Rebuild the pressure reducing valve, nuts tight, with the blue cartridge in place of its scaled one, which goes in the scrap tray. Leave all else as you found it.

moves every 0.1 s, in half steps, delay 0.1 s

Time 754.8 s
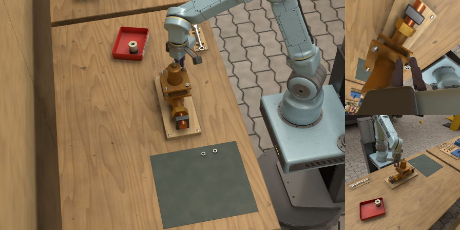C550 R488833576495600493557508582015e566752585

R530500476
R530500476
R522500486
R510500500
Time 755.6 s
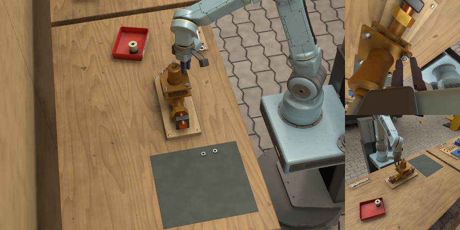C550 R492833574495600493556509582015e568751584

R480502514
R490502498
R506500484
R520500480
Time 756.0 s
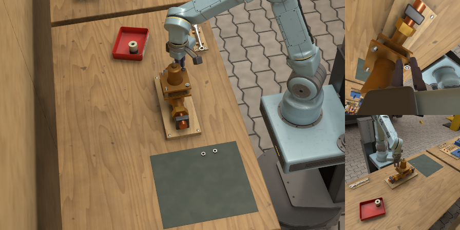C550 R488833576495600493557508582015e566752585

R530500476
R528500476
R520498486
R510500500
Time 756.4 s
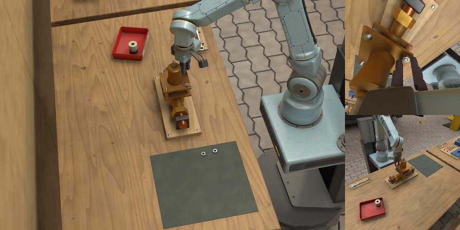C550 R494833572495600493557508582015e571750582

R494500516
R480500524
R472502524
R472502524
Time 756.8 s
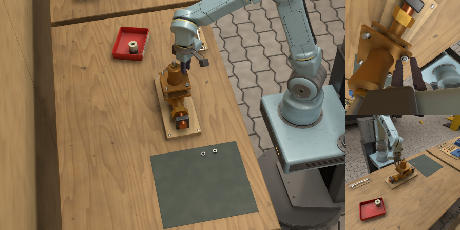C550 R493833574495600493556509582015e570750583

R480502514
R490500498
R506500482
R520500478
